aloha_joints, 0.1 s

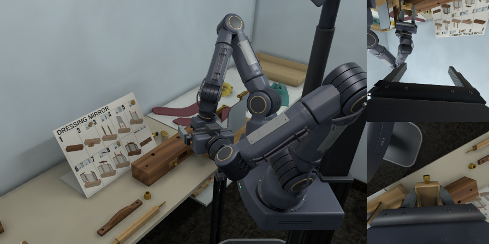R joints 38 29 61 138 -65 48 -45, 311 -144 167, 13 7 -99, 87 46 15, 55. L joints 16 -7 -6 128 64 77 51, 339 132 427, 31 -94 -16, 95 30 7, 110. Torso joints 576. Base. Camera 398 975 983, -1 -84 -54, -100 1 0
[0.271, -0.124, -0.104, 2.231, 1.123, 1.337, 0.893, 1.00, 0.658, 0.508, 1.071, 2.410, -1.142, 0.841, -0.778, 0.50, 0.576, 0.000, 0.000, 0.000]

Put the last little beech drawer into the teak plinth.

[0.270, -0.125, -0.103, 2.231, 1.123, 1.335, 0.894, 1.00, 0.725, 0.641, 0.961, 2.373, -1.239, 0.875, -1.044, 0.41, 0.576, 0.000, 0.000, 0.000]
